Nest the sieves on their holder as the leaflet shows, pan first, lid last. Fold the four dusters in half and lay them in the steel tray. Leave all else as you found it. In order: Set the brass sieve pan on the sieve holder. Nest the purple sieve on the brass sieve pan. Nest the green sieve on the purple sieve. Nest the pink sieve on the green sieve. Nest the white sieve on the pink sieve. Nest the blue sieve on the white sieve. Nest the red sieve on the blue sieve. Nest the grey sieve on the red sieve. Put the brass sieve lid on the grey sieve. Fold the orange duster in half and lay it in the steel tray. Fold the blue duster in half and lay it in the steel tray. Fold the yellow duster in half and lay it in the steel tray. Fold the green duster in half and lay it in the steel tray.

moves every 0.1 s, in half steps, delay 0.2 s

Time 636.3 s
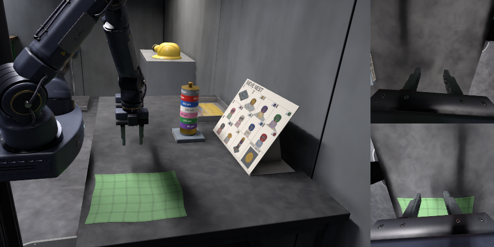C522 R456619481500600500597500522049e448492443 L446619526500600500403500477049e419488543

R507504461 L509504461
R509506451500502500500 L511506449500502500500
R513508435 L515508436
R515510425 L517508426
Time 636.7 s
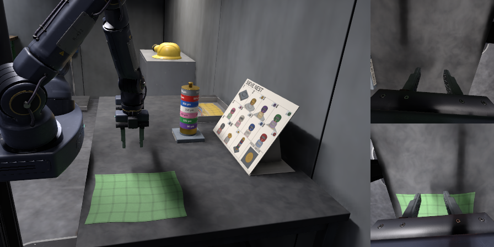C522 R458620474499600500598501522049e449492439 L448620519500600500403500478049e423489538

R514510419500502500500 L518508420500502500500
R516510420 L520510419
R515510423 L520510420
R514510421500502500500 L518510420500502498500
